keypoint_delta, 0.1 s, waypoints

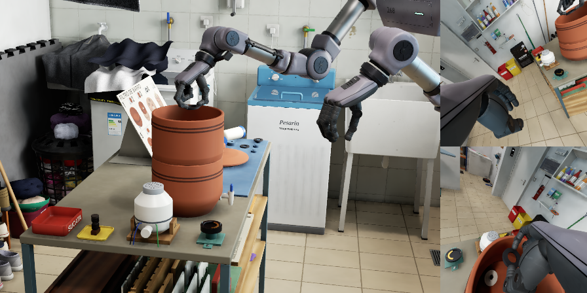R -74 422 1756, 7 99 -12, -88 1 -48, 19, tips 15 23 108, 23 69 110, 5 44 64, -12 42 57, -28 39 52. L 271 368 1310, 0 100 0, 100 0 6, 24, tips 15 -27 125, 22 -67 126, 5 -67 125, -13 -66 121, -32 -68 109. Base. Camera 754, 1 29 96, 100 -2 0

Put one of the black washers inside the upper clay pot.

R501543501486500492512500506t501503499i500496498m500500500r500500500l500500500 L500500500499500500499500500i500499500m500499500r500500500l500499500 B500500500
